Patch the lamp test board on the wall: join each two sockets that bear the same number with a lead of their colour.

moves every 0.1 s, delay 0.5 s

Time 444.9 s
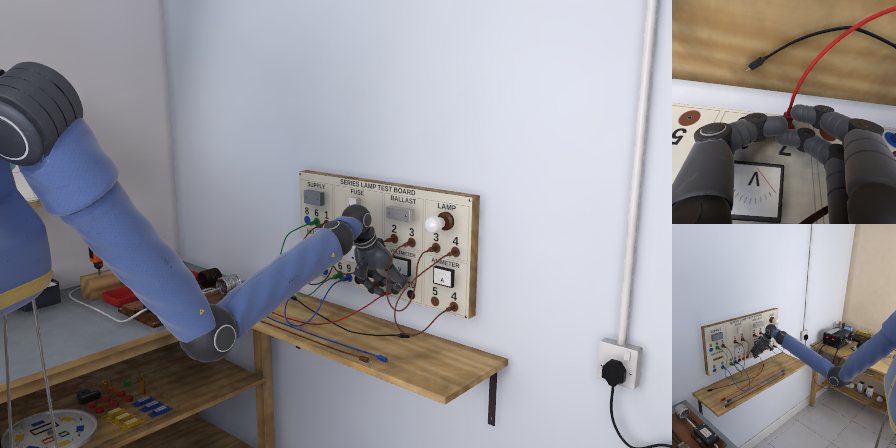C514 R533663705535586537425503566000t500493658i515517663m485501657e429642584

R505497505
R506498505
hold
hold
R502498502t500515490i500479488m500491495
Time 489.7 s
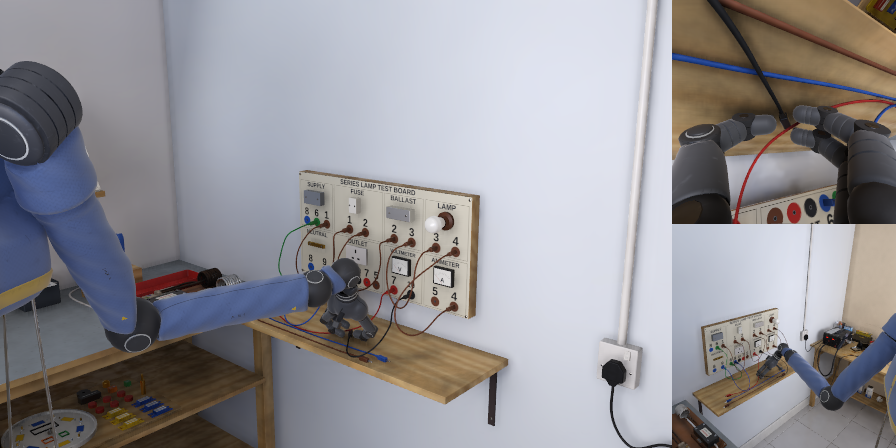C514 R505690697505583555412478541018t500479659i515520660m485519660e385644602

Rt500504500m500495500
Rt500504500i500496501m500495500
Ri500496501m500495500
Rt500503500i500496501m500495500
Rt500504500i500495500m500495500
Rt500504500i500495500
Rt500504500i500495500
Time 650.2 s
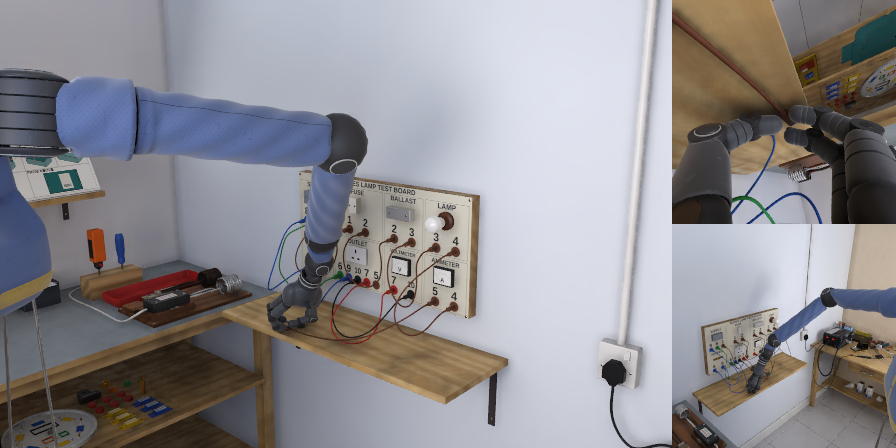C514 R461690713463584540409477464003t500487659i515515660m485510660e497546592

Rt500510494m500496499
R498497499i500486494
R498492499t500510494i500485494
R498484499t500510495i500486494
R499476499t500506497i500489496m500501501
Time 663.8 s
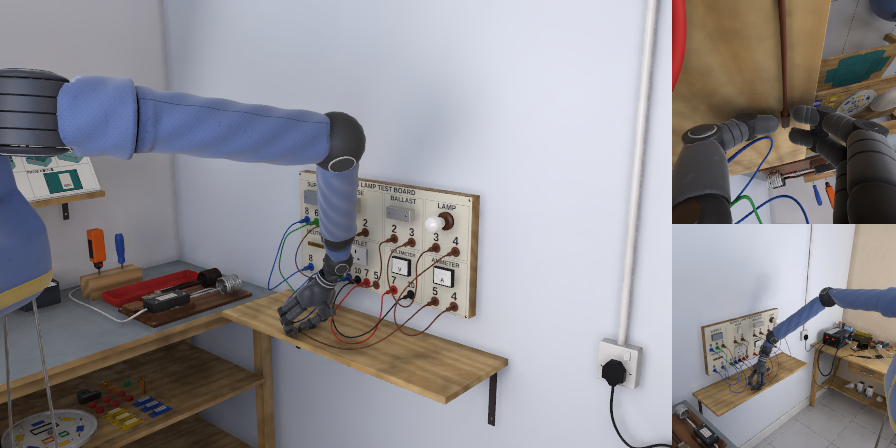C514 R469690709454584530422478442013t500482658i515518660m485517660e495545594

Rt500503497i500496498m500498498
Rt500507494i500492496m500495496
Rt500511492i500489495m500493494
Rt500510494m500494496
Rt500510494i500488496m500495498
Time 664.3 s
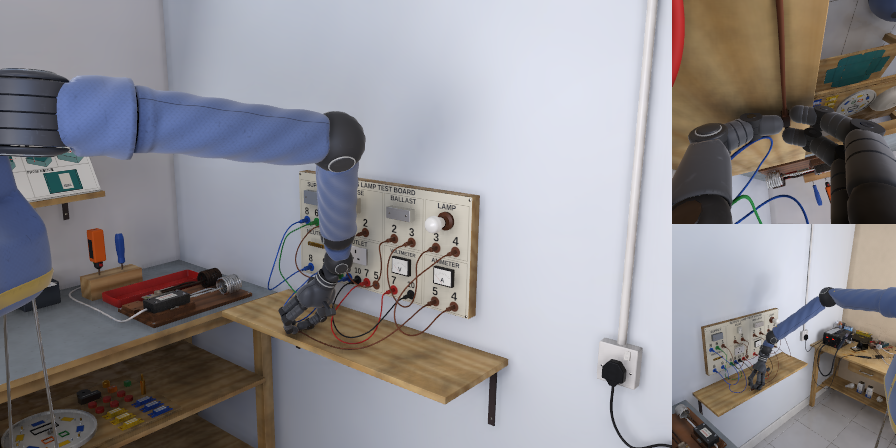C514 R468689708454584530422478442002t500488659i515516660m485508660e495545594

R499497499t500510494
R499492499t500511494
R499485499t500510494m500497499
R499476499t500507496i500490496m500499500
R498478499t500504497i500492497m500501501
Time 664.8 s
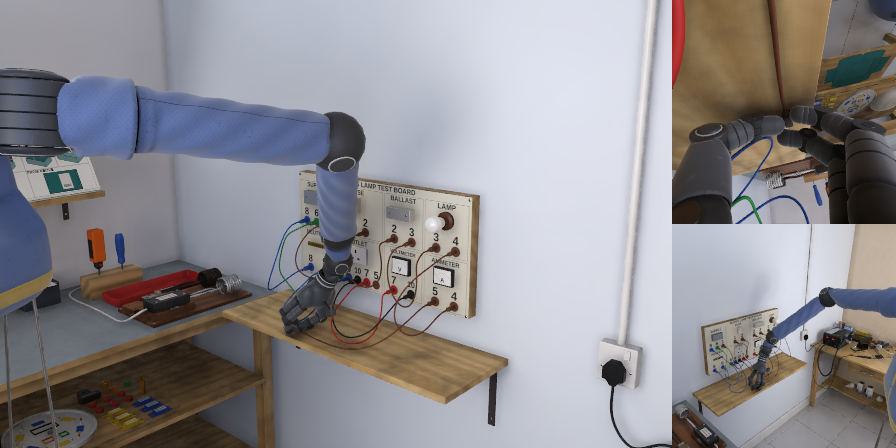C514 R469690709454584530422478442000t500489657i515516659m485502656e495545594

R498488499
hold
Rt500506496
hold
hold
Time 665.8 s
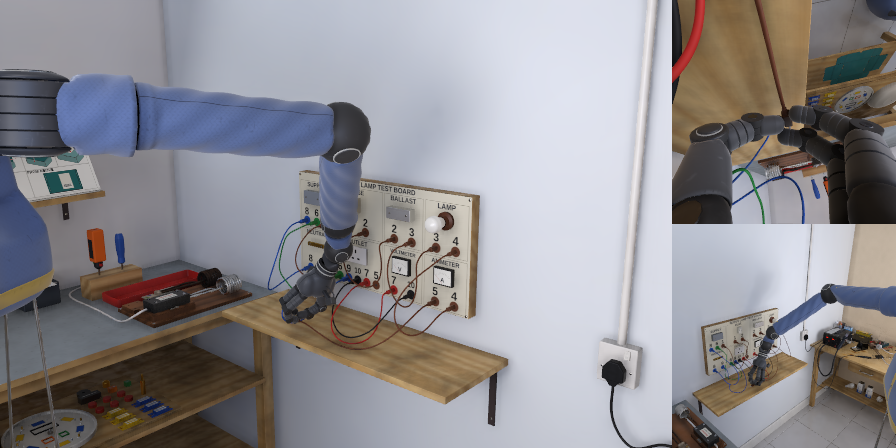C514 R469682709454584530422478442000t500489659i515515660m485503658e498540592

R510486491500515509500t500508495i500490496m500498499e509507473
R509488492500515509500e507507473
R509488493501514509500e506509473
R509490492501514509500
R509493492500515508500t500510493i500488494m500497498
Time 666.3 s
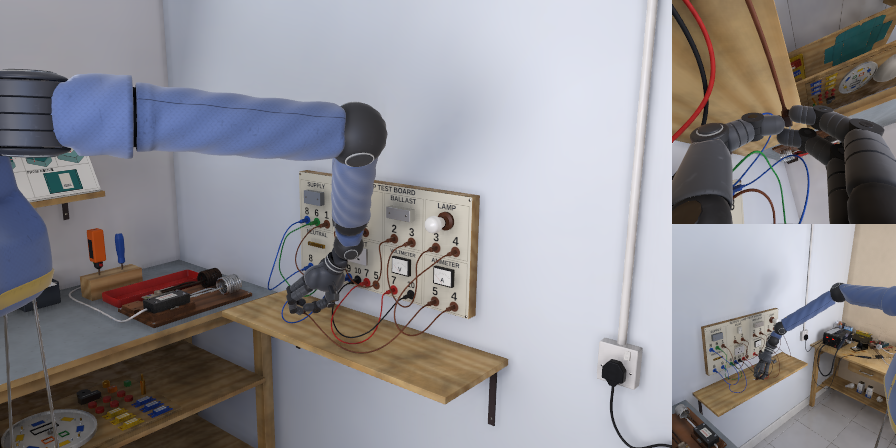C514 R474672702452578540415468459000t500489659i515515660m485502657e504539576

R509493493500515508500t500509494i500489495m500497499
R509495494501514509500m500498499
R509496495501514509500
R509496495500515509500m500498499
R509496496500515508500
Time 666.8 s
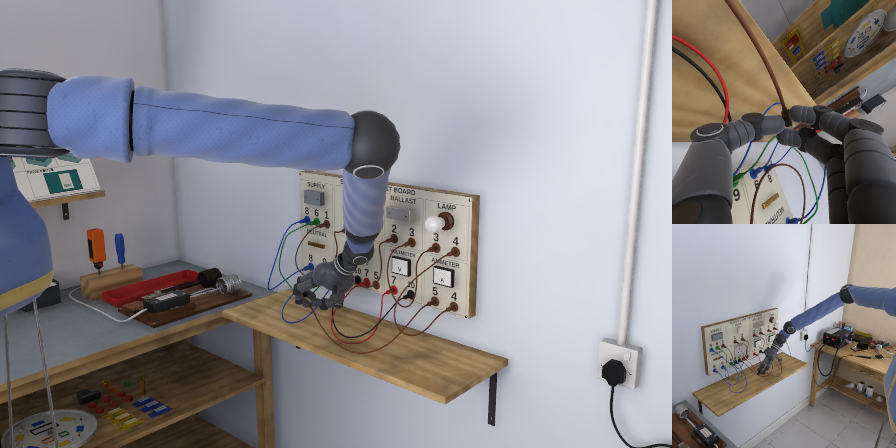C514 R480667698452570553413453483000t500489659i515515661m485502657e509542560

R511496496501515508500
R511496497501515508500
R510497497500515509500
R511497498500515509500t500508495e500504493
R512497499501514508500e499506492
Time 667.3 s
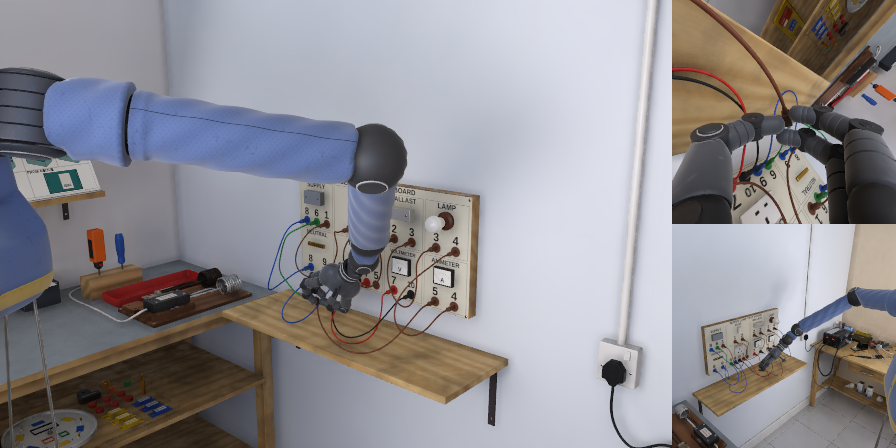C514 R486665696458563565421439507000t500489659i515515661m485502658e511547547

R511498500501514508500e499508493
R512500499500515508500t500510494
R512499500500515508500t500509494i500490495
R513500501500515508500
R514503503500515508500
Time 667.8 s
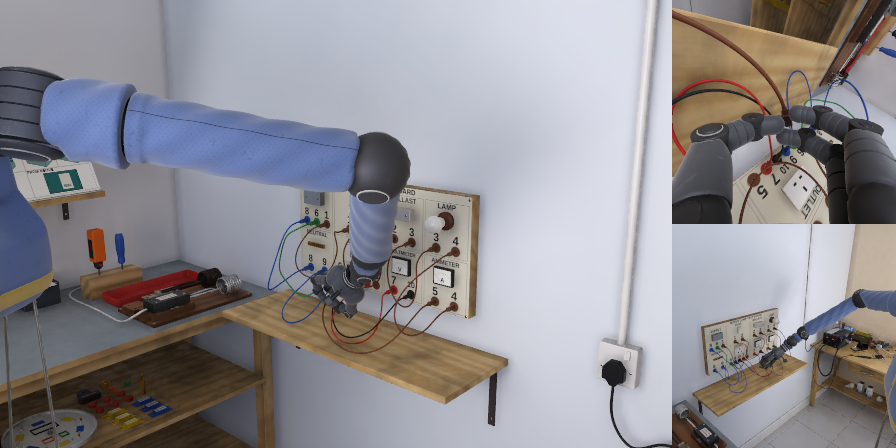C514 R493664695468556576437427528000t500489659i515515661m485502658e511549539

R515504506501514508500
R520507513501512506500i500489495
R525511518500509504500t500511493i500487494m500496498
R522512520500505503500t500509494i500489495m500498499
R517510517t500511493i500487494m500496498
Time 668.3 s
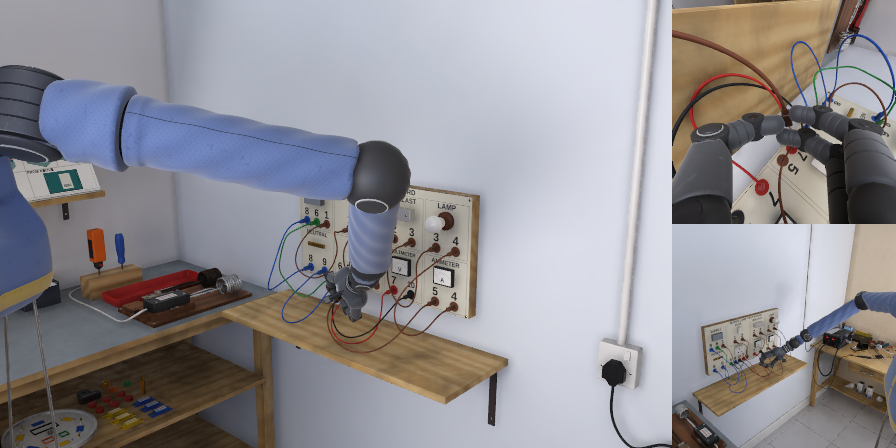C514 R501665696481553583460419543000t500489659i515515661m485502658e511552534

R509504509t500513491i500486492m500495496
R502499501i500486493m500496497
Rt500512493i500488495m500497498
Rt500509494i500490496m500498499
hold
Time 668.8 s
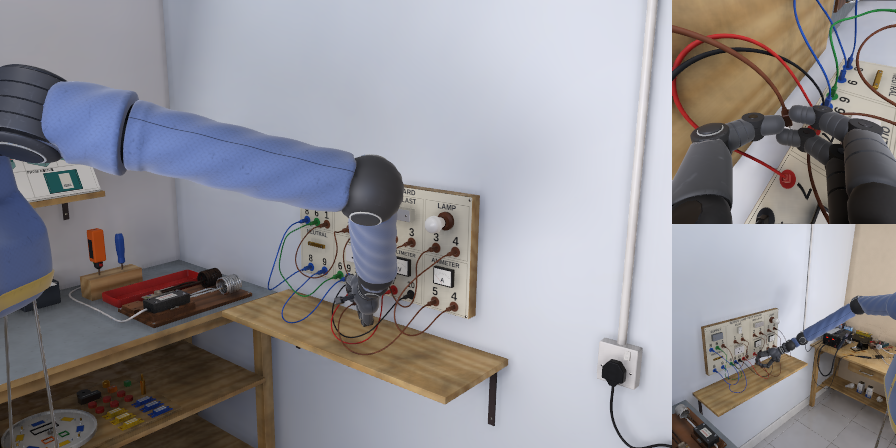C514 R512670704489551585476415547000t500489659i515515661m485501658e509559541

Ri500489495
R499498501
Re499500506
hold
hold
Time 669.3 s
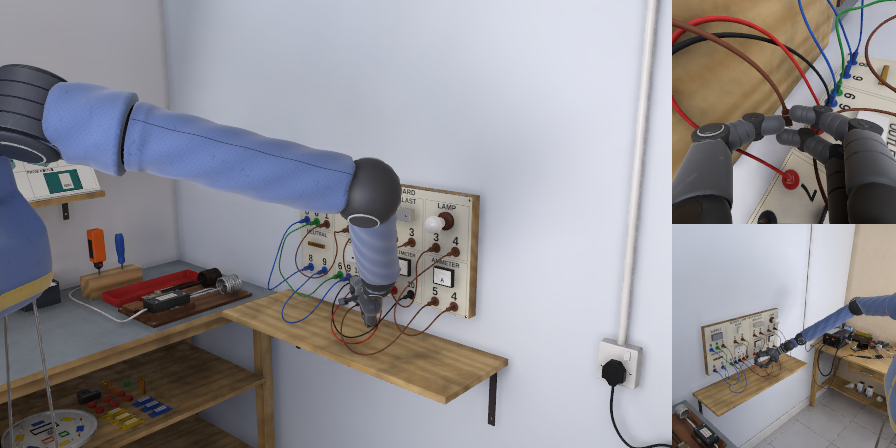C514 R515671706490551586476415547000t500489660i515515661m485501658e508561543

hold
hold
R505503505502502496500
R511507510503503493500
R511504511502502495500t500510493i500488495m500497498
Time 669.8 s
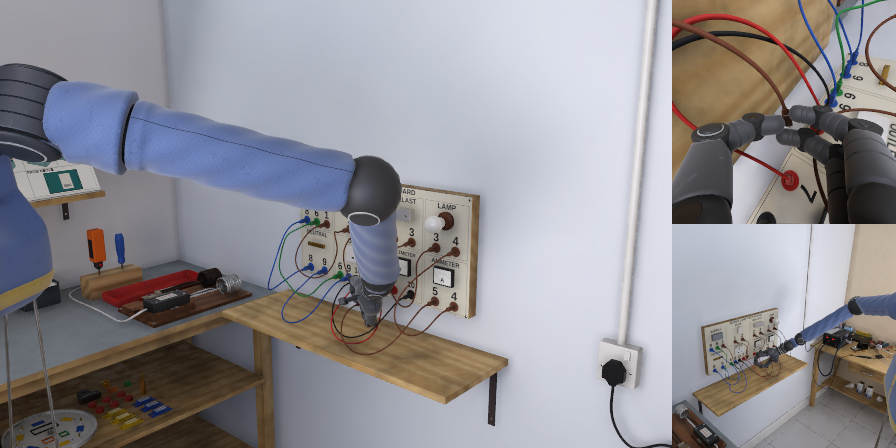C514 R515672706490551585476415548000t500489660i515515661m485501658e508560544

R509496510i500489495
R504485509t500509494m500498499
R499478507
R497477505
R496481504
R499489503
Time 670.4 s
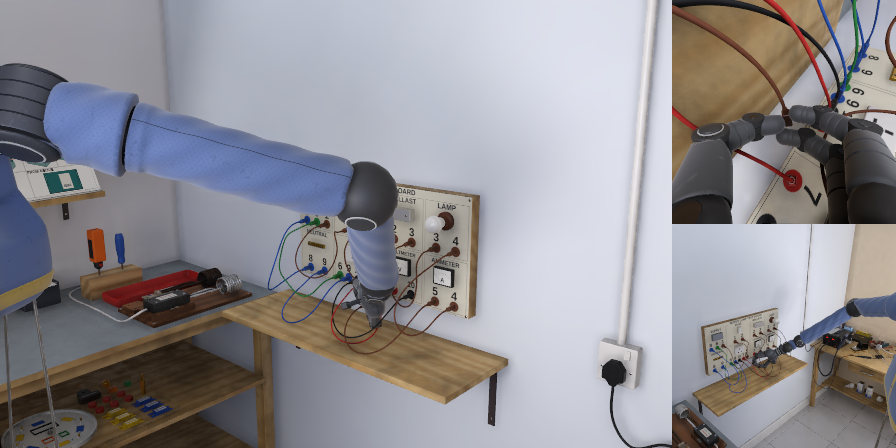C514 R519674710495549587472416546000t500489660i515515661m485501658e507563548

R500496502
R500498501
hold
hold
hold
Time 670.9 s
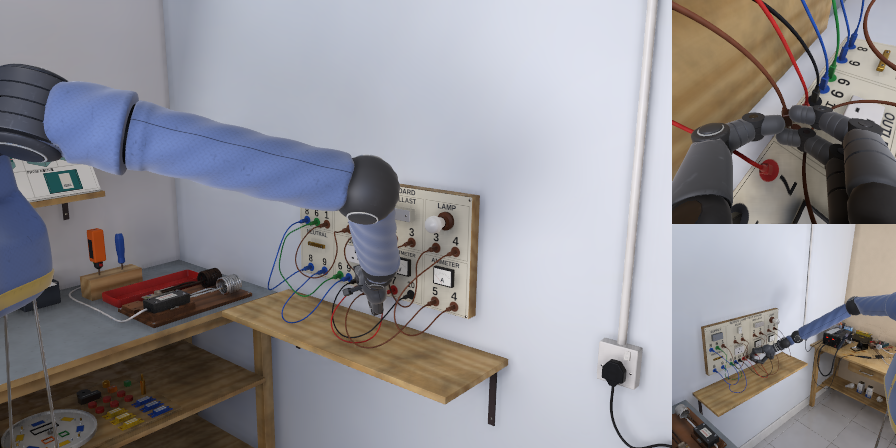C514 R520665714496549587472416546000t500489660i515515661m485501658e508560547

hold
hold
R499498498
hold
hold
hold
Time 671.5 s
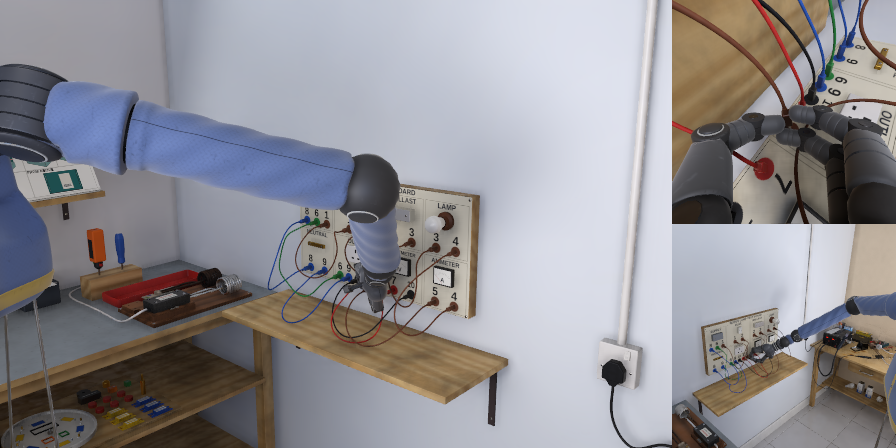C514 R520664715496549587472416546000t500489660i515515661m485501658e508560548

R500498502e499500508
R502497505
R503496506
R503498504
R502498502
R502497502t500510493i500488495m500497498
Rt500512492i500487494m500495497
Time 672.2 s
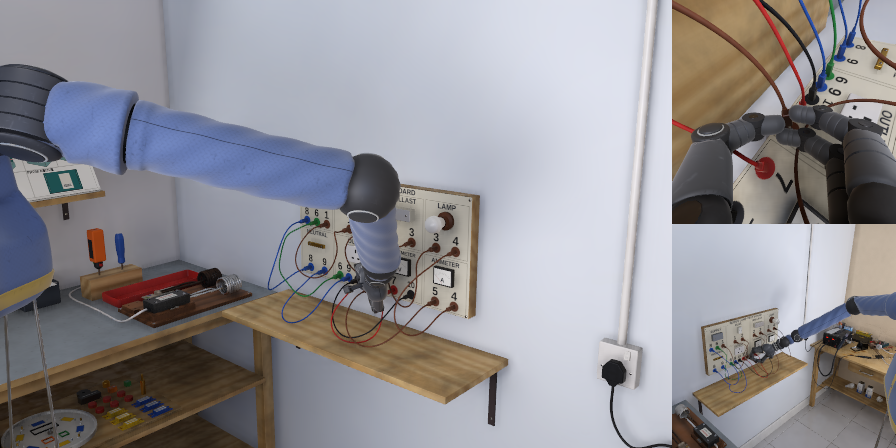C514 R520664715496549587472416546000t500489660i515515661m485501658e508559548

Rt500514490i500485493m500494496
Rt500516489i500484491m500493495
Rt500517488i500482491m500492495
Rt500519486i500481489m500491493
hold
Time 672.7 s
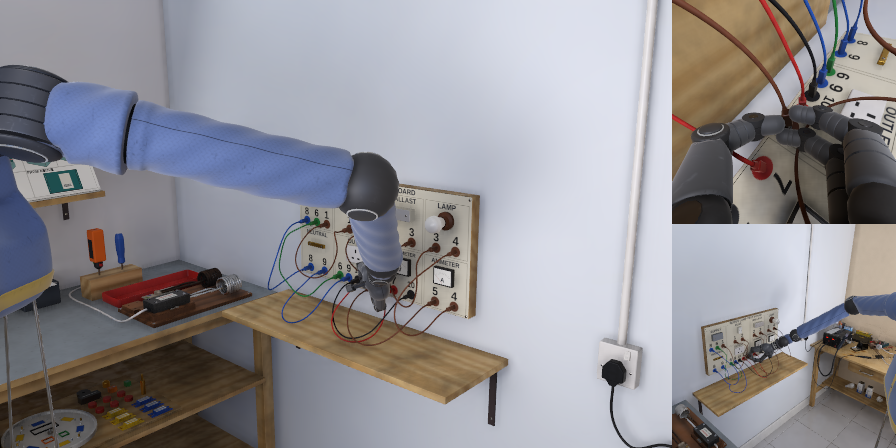C514 R522664717496549587472416546000t500489660i515515661m485501658e508560550

hold
hold
hold
R500497500498500501500t500521484i500479488m500489492
R500496500497500503500i500478488
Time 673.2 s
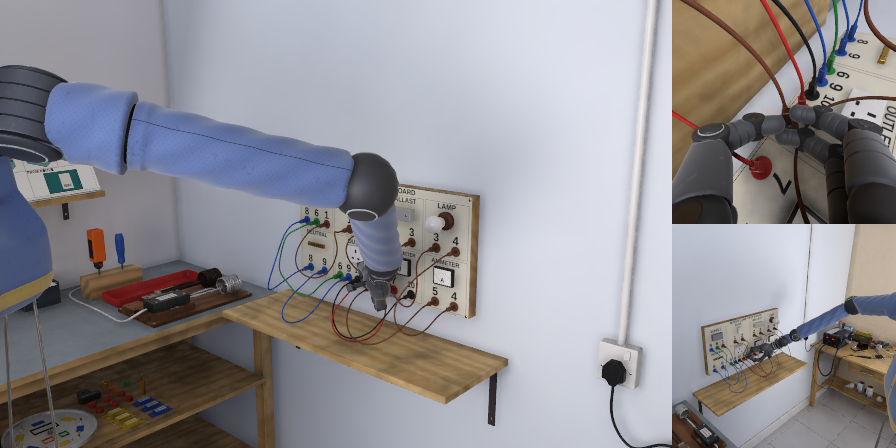C514 R522664717496549587472416546000t500490660i515515662m485500658e508560551

R500496500496500503500
R500496500496500503500m500489492
hold
R500497501
hold
hold
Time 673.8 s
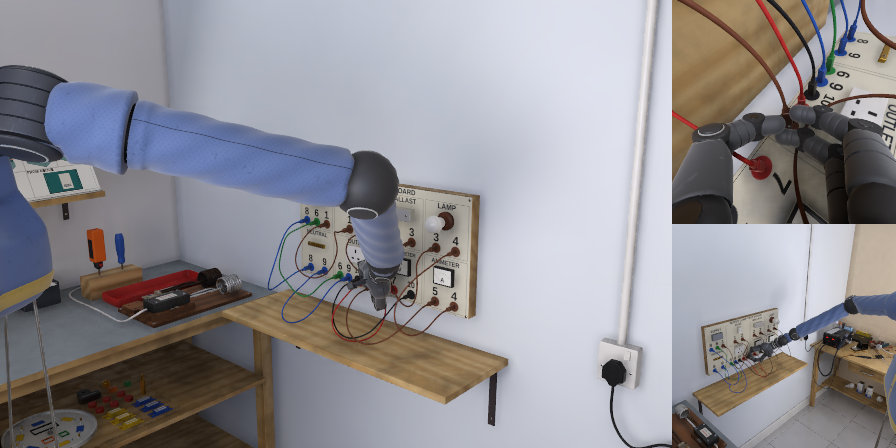C514 R522664717494551586474416548000t500490659i515515662m485500658e508559551

hold
hold
hold
hold
R499497499
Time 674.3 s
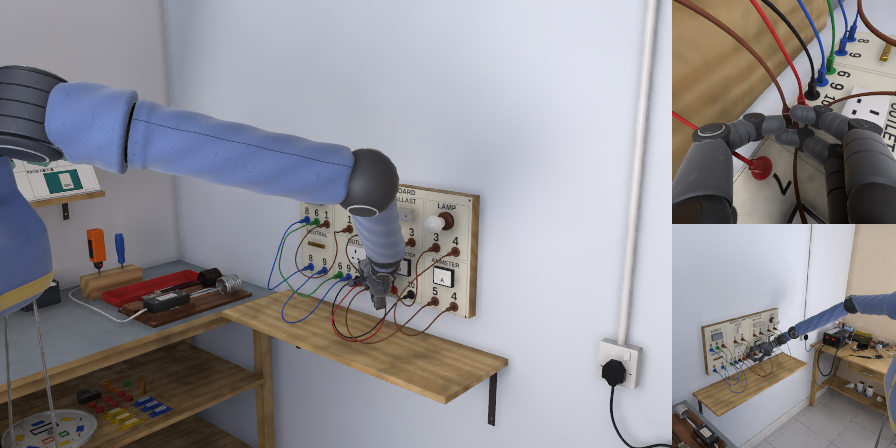C514 R522664717493553584476417551000t500490659i515516662m485500658e508558552

R497497497
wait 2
Rt500517488i500481490m500492495
Rt500514491i500484492m500495497
Rt500511493i500486493m500497498
hold
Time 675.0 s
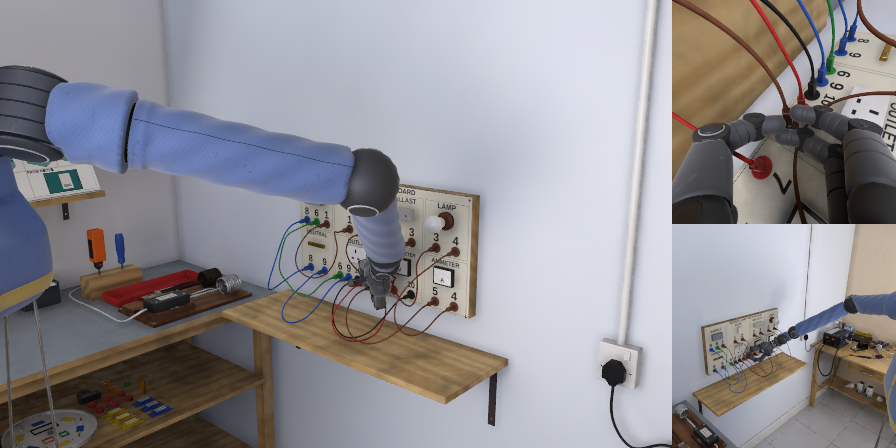C514 R522664717493553584476417551000t500490659i515516662m485500658e508558551

hold
hold
R498498499
R498498499501498499500
R498498499502496497500
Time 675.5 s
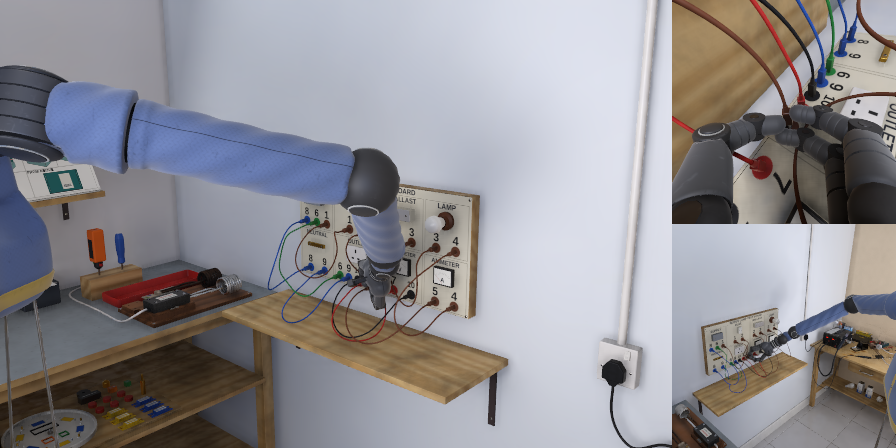C514 R522664716493553584476417551000t500490660i515515662m485500658e508558551

R499498500502497498500
hold
R501498501
R501498502
R501498503t500513491i500485492m500495496
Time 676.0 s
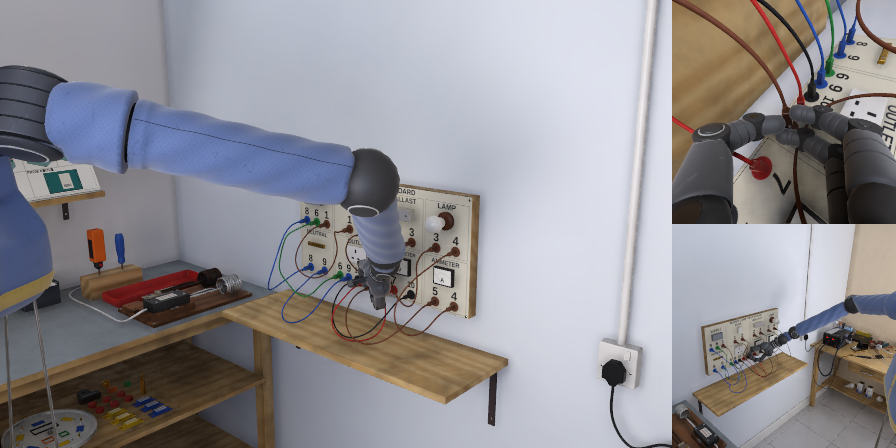C514 R522663716492553585474417549000t500490660i515515662m485500658e508558551

R502497503t500515489i500483491m500493495
Rt500517487i500482490m500492494
Rt500519486i500480489m500490493
Rt500521484i500478488m500489492
Ri500478487
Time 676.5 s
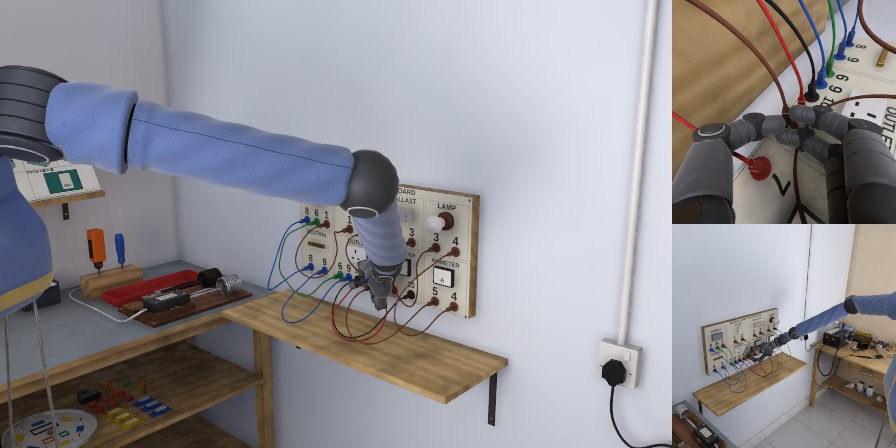C514 R522664717491552585472417548000t500490660i515515662m485500658e508559551

R500497500
R495497496m500489492
R489497490
R483497483500499499500
R480498477t500519486i500480489m500491493e503496485
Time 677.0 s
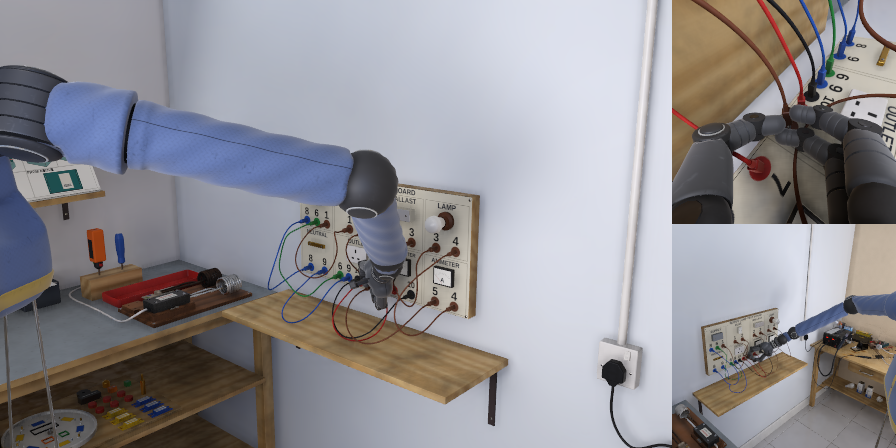C514 R522664717491552585472417548000t500490660i515516662m485500658e507559552

R476499471500497498500t500516489i500482491m500494495e503495480
R471500467500494497500t500512492i500485493m500496497e503495477
R470500471500490495500e503493483
R471499479499487492500t500514490i500484492m500495496
R474499488499485491500t500516489i500482491m500493495
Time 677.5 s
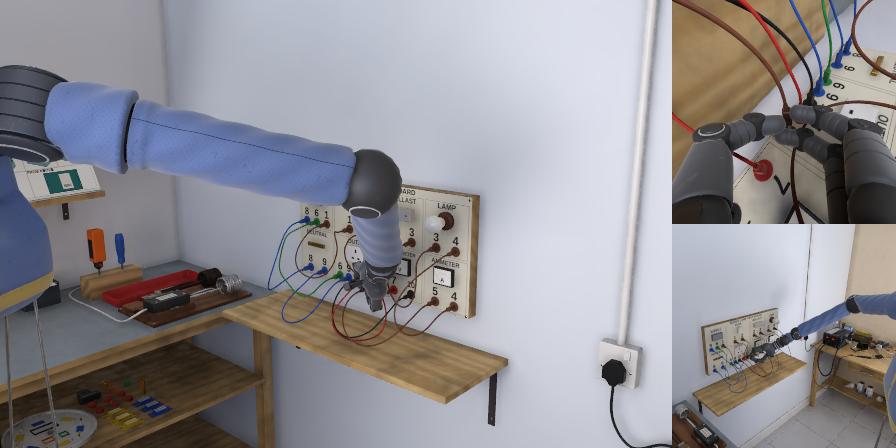C514 R518664712491552585471417548000t500490660i515516662m485500658e509558547

R478499493499485491500t500518487i500481490m500491494
R481499496499485491500t500520485i500479488m500490492
R482498498499485491500t500521483i500477487m500488491
R483498499499484492500
R483500499499485491500
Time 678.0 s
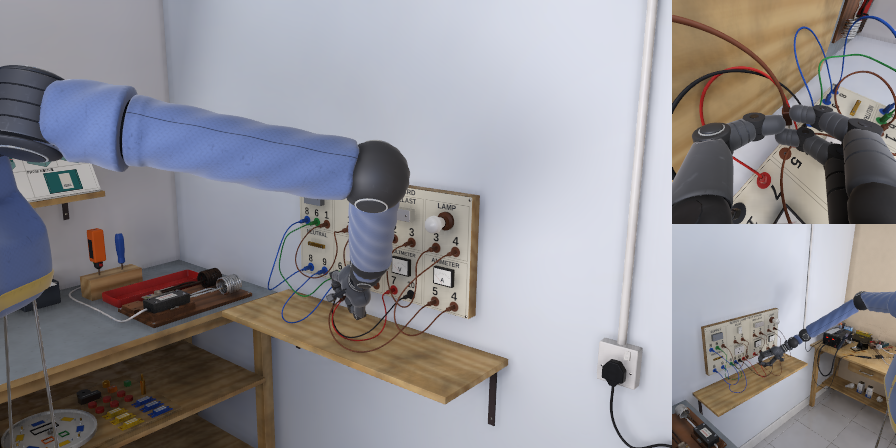C514 R503664698483554583455421542000t500490660i515515662m485500658e511553537

R483500501499485491500
R482501502498485491500e499494520
R483503503498485491500e498494521
R484503503499485491500e498496522
R484505504499485491500
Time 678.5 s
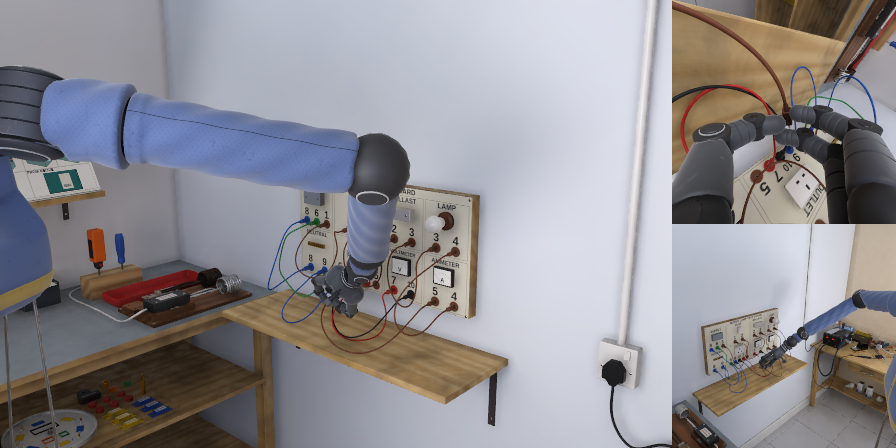C514 R493665696470559575432432527000t500490660i515516662m485500658e511550539

R485505505499486491500
R486505507499486491500
R487506507499485491500
R487506509498485490500
R489507509498486490500
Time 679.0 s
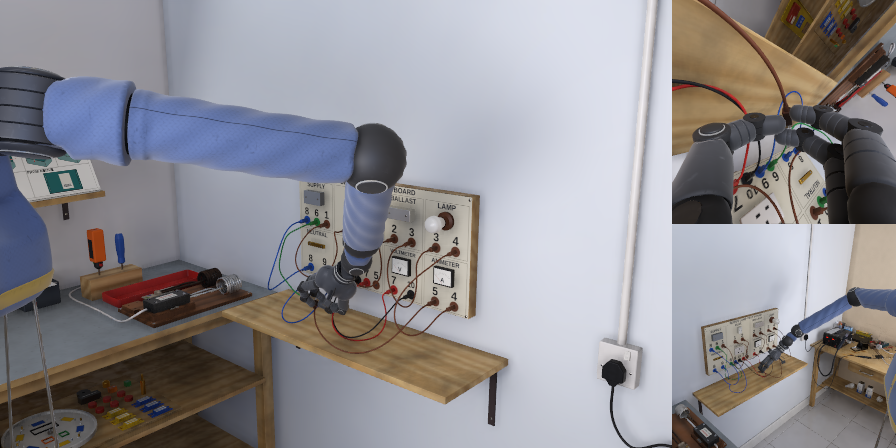C514 R484668697462566564416446506000t500490660i515516662m485500658e511547548

R488508510499486491500
R489510509499485491500e490497538
R488513510499485491500e487496540
R489517511499486490500
R489522509499490492500
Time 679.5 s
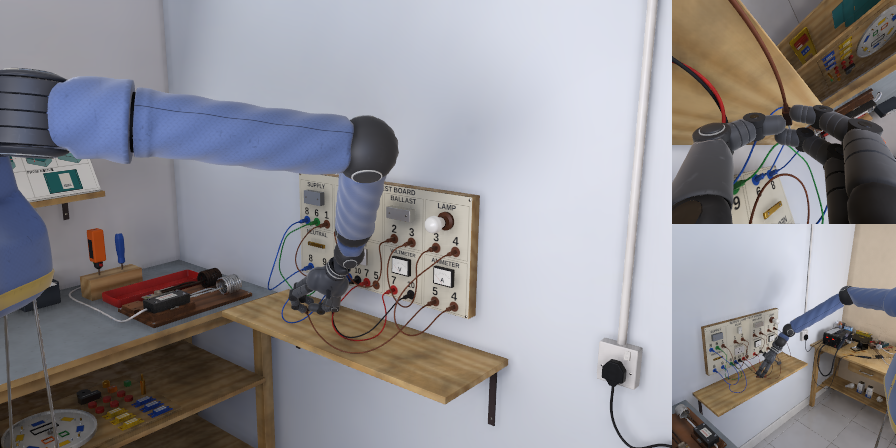C514 R477672701458575552410461482000t500490660i515516662m485500658e508545561

R491523506499494495500
R496517502500497498500t500520484i500478487m500490492
R498511499500499499500t500518486i500479488m500491493
R499506498t500515489i500482490m500494495
R498501500t500512492i500485493m500496497
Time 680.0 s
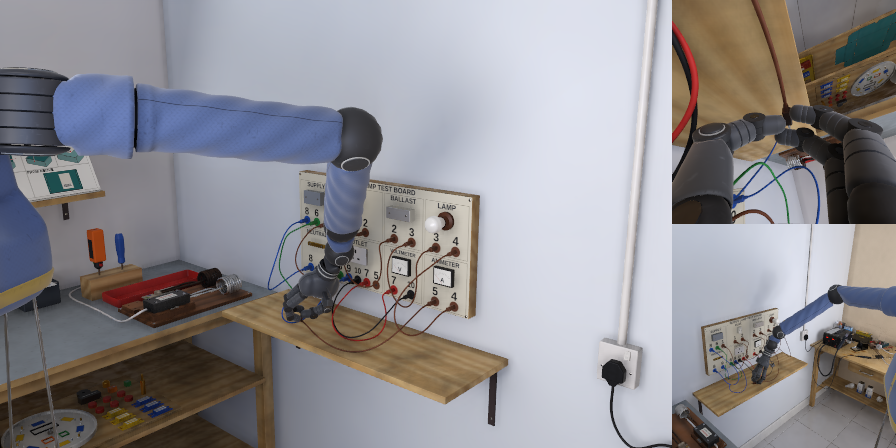C514 R471681707459582539412476458000t500490660i515516662m485500658e502542580

hold
Rt500514490i500483491m500495496
Rt500516489i500482490m500493495
Rt500518487i500480489m500491494
Rt500514490i500484492m500493495
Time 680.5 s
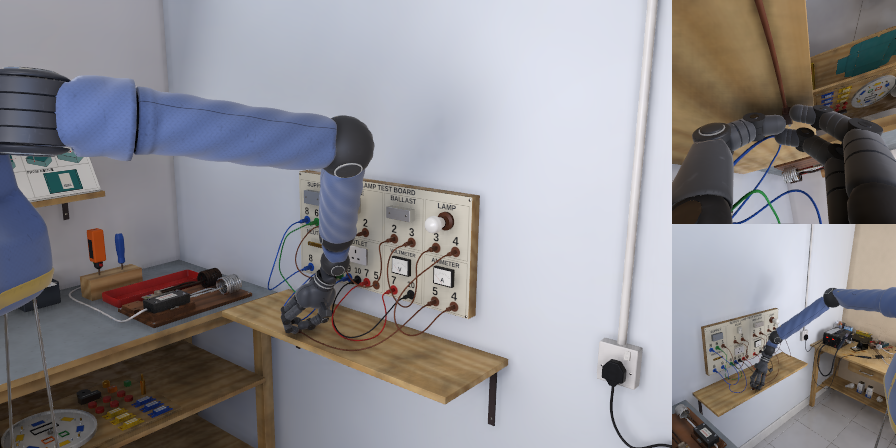C514 R470689708460584537413479455000t500490660i515516662m485500658e499547587

Rt500505497i500494498m500498499
R498499500t500499500i500501500m500501500
R498498500t500498500i500502500m500502500
R499497499t500496500i500504500m500503500
R499491499t500495500i500505500m500505500
R499484499t500491500i500507499m500515501
R499479498501496501500t500494499i500503499m500514502
R500478497502492502500i500499499
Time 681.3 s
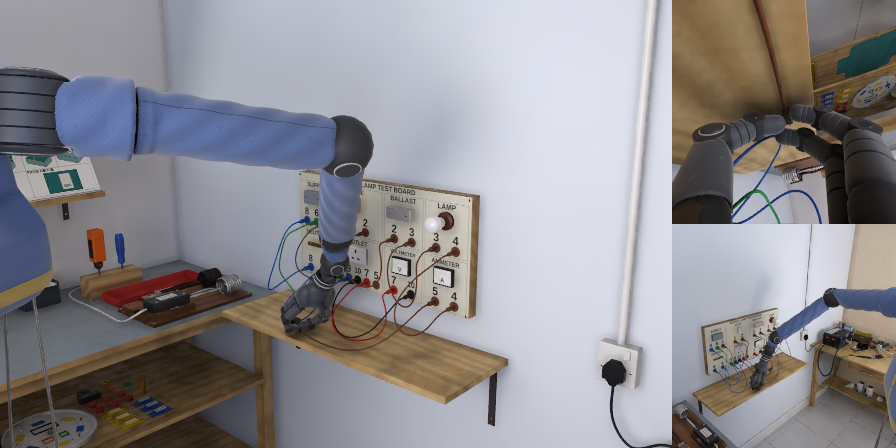C514 R470689708460584537413479455000t500490660i515516662m485501658e499547587

R500478498502491503500i500496499m500505501
R500477498501491503500
R499477497501491502500e499489506
R499479497502492502500e499488506
R499486499501495502500e497494505
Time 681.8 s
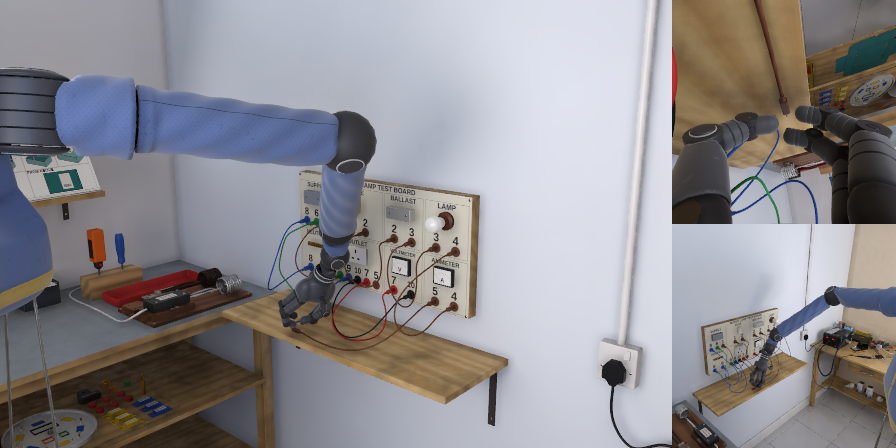C514 R470683708459583537415479453014t500481660i515523661m485513659e500544585

Re497502505
R498499499
hold
R499500499
R498512499500499500500
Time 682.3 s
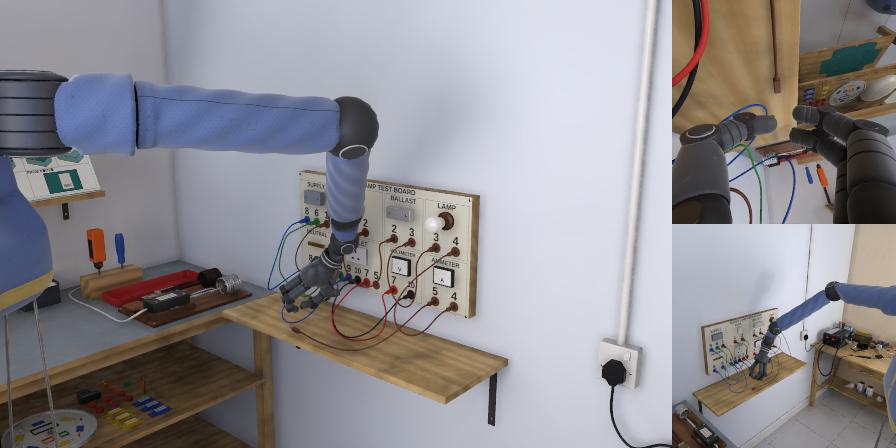C514 R470672706449580532425477439016t500480659i515519661m485518660e501536585

R496525500500498500500
R496531500500497499500
R497530500
R498523500501499500500
R498515499
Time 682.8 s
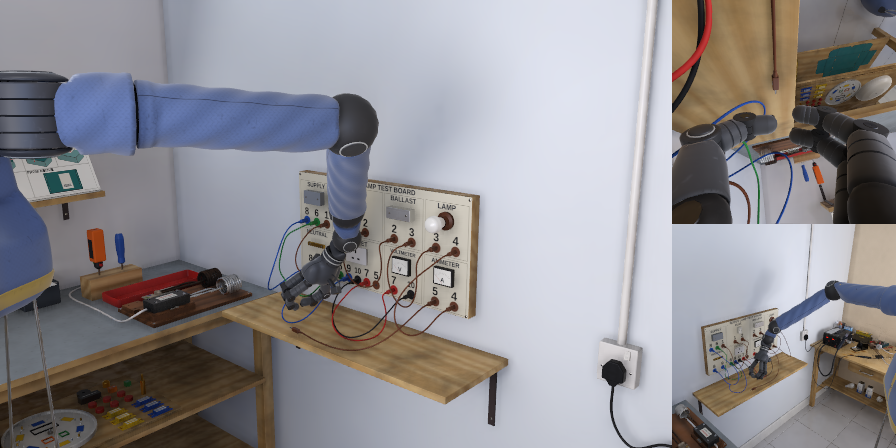C514 R470671706448580531426476437016t500480659i515519661m485518660e501536586

R498508499
R499504499
R499501500
hold
Ri500499500
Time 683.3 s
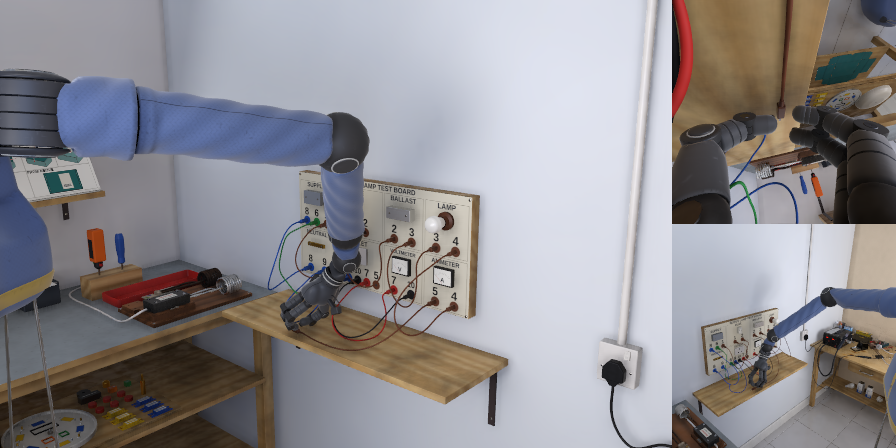C514 R469687707447580529428476434016t500480659i515519661m485518660e497546592

hold
Rt500499500
R499499499i500498500
R500498498
hold
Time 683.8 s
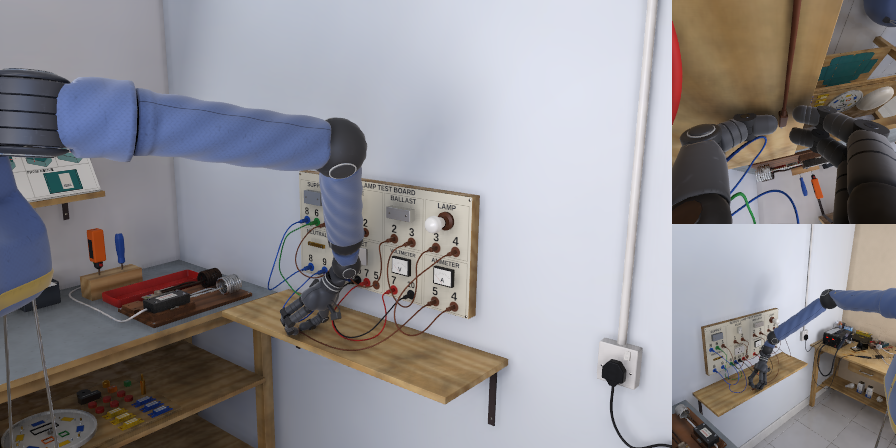C514 R469689707447580530428477434015t500481658i515519660m485518660e496548592

hold
R500499499
R499501499
R499501499
Rt500499501i500499500
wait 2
R499499499
R499498499
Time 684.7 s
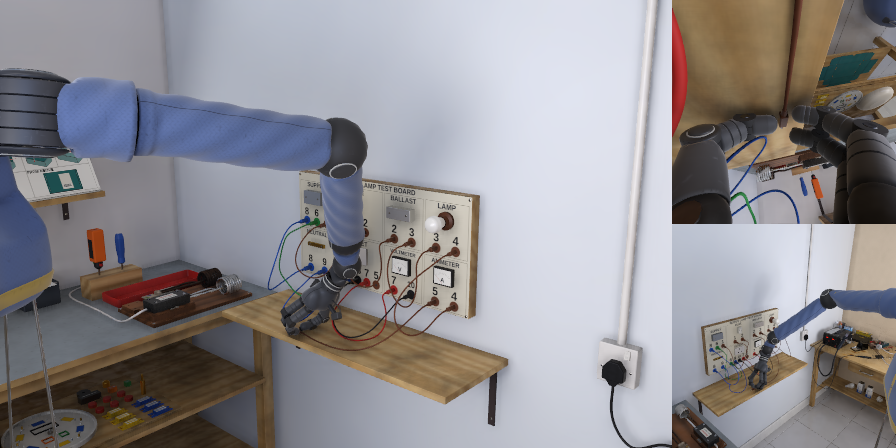C514 R469689706447579529428477434015t500480658i515518660m485518660e496548592

R499500499
R499501499
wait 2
Rt500505500i500495500m500495500
hold
Rt500505500m500495500
R499501500t500504500i500495500m500495500
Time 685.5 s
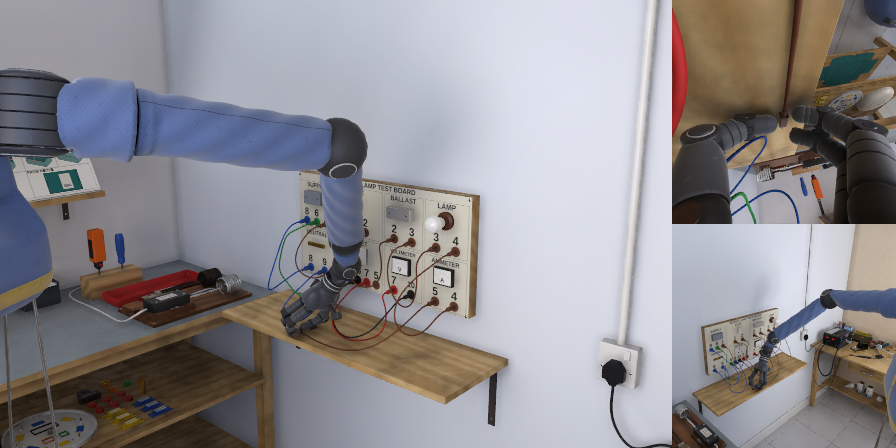C514 R469689706447580530428477434015t500480659i515518660m485518660e496548592

Rt500503500i500495500m500495500
Rt500504500m500495500
Rt500504500m500496500
Rt500504500
Rt500501498i500498499m500498499
Rt500505495i500493497m500495497
